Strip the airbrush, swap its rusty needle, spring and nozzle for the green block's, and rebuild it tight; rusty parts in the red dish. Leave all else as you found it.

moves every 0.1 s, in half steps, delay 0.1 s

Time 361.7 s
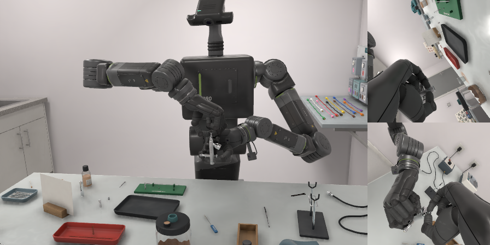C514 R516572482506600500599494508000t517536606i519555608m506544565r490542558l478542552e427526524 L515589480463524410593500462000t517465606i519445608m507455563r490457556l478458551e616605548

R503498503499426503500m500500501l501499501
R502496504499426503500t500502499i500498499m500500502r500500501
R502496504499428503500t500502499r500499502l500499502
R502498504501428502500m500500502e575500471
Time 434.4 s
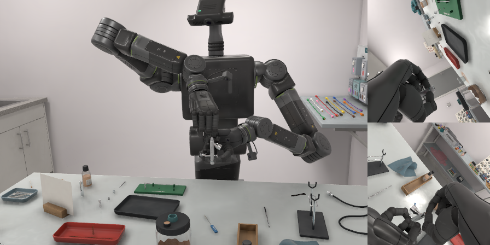C514 R515572481502600494520494402000t517539606i519551608m507544570r490541562l479540556e438497530 L515589480463524410593500462000t518465606i519445608m507455563r490457556l478458551e616605548

R501498502500502500500t500501500
R503498503500506500500i500499500
R503498503500518500500t500499500i500501500
R503498503500534500500t500498500i500502500
R502498504500558500500t500497500i500503500e562478486
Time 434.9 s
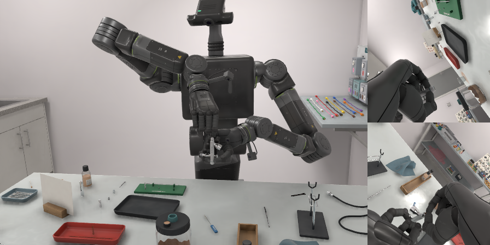C514 R515572481501600494515494401000t517539607i519551608m507544570r490541562l479540556e440496530 L515589480463524410593500462000t518465606i519446608m507455563r490457556l478458551e616605548

R502498504500574500500t500497500i499503500
R502496504501574502500t500494500i499508500m500500501r500500501l500500501e581478486
R502498504501562502500i499508500m500500502r500500502l500500502
R499498503500536500500t500498500
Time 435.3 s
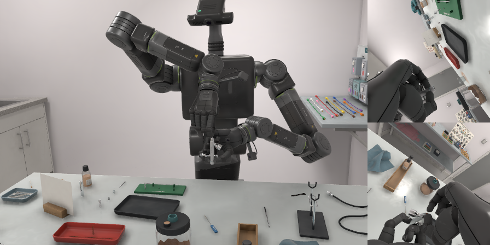C514 R516572482499600495469495405000t517535606i519556608m507544570r490541562l478540556e454492527 L515589480463524410593500462000t518465606i519445608m507455563r490457556l478458551e616605548

R499498503500512500500m500500502r500500502l500500502
R497498503m500500502r500500502
Rm500500502
Rm500500502l501500501
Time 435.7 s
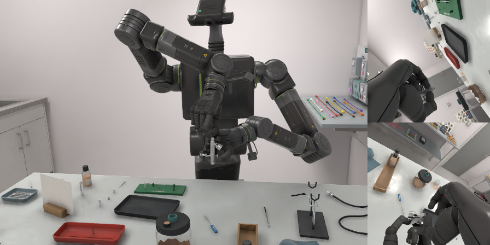C514 R516572482498600495454495411005t517533607i518562608m507544572r490541565l478540559e458492526 L515589480463524410593500462000t518465606i519445608m507455563r490457556l478458551e616605548

hold
R501498502498500501500t500502500i500497500
R501498502497500503500t500505500i500495500
R503498501498500505500i501495500e508508492
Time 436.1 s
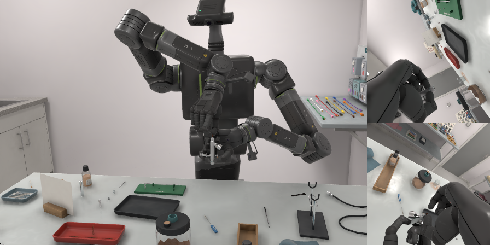C514 R516572482497600495455494411004t517534606i518561608m507544574r490541566l479540559e459492526 L515589480463524410593500462000t518465606i519445608m507455563r490457556l478458551e616605548

Ri501494500e505510491
Ri501494500
R499498503498498501500i500495500e497506497
R497498503500496500500t500501500i500496499e491512495
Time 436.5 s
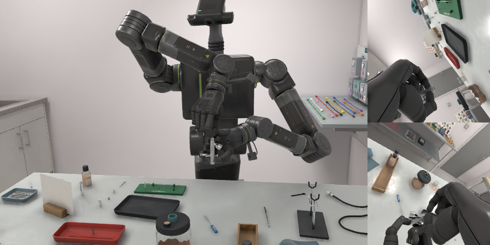C514 R516572482495600494455492411000t517538607i519554609m507544574r490541566l479540559e460493525 L515589480463524410593500462000t518465606i519445608m507455563r490457556l478458551e616605548

R497498503500494500500t500503500e488510497
R499498503500490500500t500501500
R501500502500478500500t501502498i501497498m500500499l500500499
R501498502500466500500m500500497r500500497l500500498
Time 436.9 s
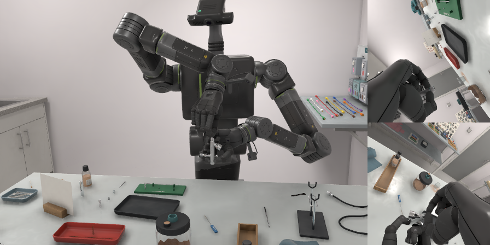C514 R516572482495600494461492408000t517538607i519552608m507544574r490541566l479540559e457495524 L515589480463524410593500462000t518465606i519446608m507455563r490457556l478458551e616605548

R498498501500448500500t501503498i501496498l500500497
R498498501502434499500m500500497r500500497
R498498501502426499500m500500497r500500497l500500498e424520521
R499498503500426500500
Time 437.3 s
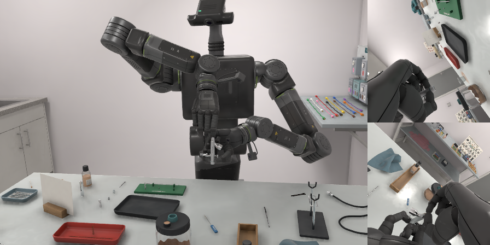C514 R516572481498600493499493400000t518538606i520551608m507544571r490541563l479540556e447497526 L515589480463524410593500462000t518465606i519446608m507455563r490457556l478458551e616605548

R501498502501424502500m500500497r500501498l500501498
R503498501503424501500e443528519
R503498501503426501500
R501498502502426499500
